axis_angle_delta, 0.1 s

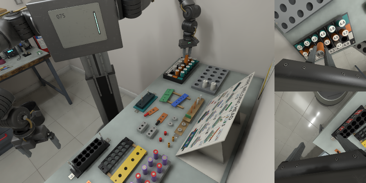R 471 -266 143, 0 0 -100, 0 100 0, 110. L -1 624 135, 0 0 -100, -11 -99 0, 25. Base. Camera 927 92 713, -76 12 -64, 25 96 -12

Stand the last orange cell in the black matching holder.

right position: 0.1 0.1 -0.1; rotation: -0.87 0.45 -0.21 0.1
left position: -1.4 0.2 -2.8; rotation: 0.00 0.00 -1.00 1.5; gripper: 0.0
base: 0.0 0.0 0.0
